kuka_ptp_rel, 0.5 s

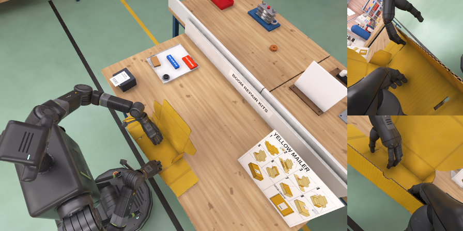R joints -8 16 -33 128 -4 -78 28, 300 -75 842, -2 7 -100, 98 19 0, 84, tips 15 -3 124, 21 96 125, 4 96 126, -12 96 122, -27 95 107. L joints 39 39 -63 94 76 -50 -54, 414 94 818, 16 -3 -99, -2 100 -3, 75, tips 14 -2 124, 23 -92 126, 4 -93 125, -12 -94 122, -28 -95 107. Torso joints 376. Base. Camera 243 -389 2060, 26 39 -89, 85 -53 1

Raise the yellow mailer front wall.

R: PTP_REL {A1 -4.45, A2 -2.31, A3 -2.25, A4 1.60, A5 -7.82, A6 -0.11, A7 3.48}
L: PTP_REL {A1 -0.10, A2 0.23, A3 0.35, A4 0.18, A5 1.06, A6 0.00, A7 -0.85}
L: GRIP(59.8)
L: SET_thumb({thumb_x 2.0, thumb_y -0.5, thumb_z 0.5})
L: SET_index({index_x -1.6, index_y -0.4, index_z 0.4})
